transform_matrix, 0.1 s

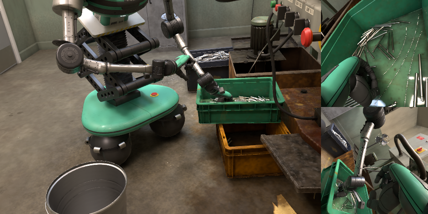R 374 144 455, 15 68 -72, -46 69 56, 10, tips 18 29 106, 18 65 107, 6 44 74, -10 40 66, -22 40 60. L 385 357 179, 1 -1 -100, -19 -98 0, 0, tips 18 -39 106, 19 -52 107, 6 -44 65, -10 -42 58, -22 -41 52. Camera 1310 -720 952, -72 52 -46, 62 77 -10
right matrix: -0.878 -0.457 0.146 0.374 -0.248 0.694 0.676 0.144 -0.410 0.556 -0.723 0.455; gripper: 0.010; thumb: 0.018 0.029 0.106; index: 0.018 0.065 0.107; middle: 0.006 0.044 0.074; ring: -0.010 0.040 0.066; little: -0.022 0.040 0.060
left matrix: 0.982 -0.190 0.007 0.385 -0.190 -0.982 -0.006 0.357 0.008 0.005 -1.000 0.179; gripper: 0.000; thumb: 0.018 -0.039 0.106; index: 0.019 -0.052 0.107; middle: 0.006 -0.044 0.065; ring: -0.010 -0.042 0.058; little: -0.022 -0.041 0.052

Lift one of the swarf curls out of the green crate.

right matrix: -0.877 -0.457 0.147 0.374 -0.249 0.694 0.675 0.143 -0.410 0.556 -0.723 0.455; index: 0.018 0.065 0.108; middle: 0.006 0.044 0.075; ring: -0.010 0.041 0.066; little: -0.021 0.040 0.060
left matrix: 0.982 -0.190 0.006 0.384 -0.190 -0.982 -0.006 0.357 0.007 0.005 -1.000 0.191; thumb: 0.018 -0.042 0.104; index: 0.019 -0.049 0.106; ring: -0.010 -0.042 0.057; little: -0.021 -0.041 0.052
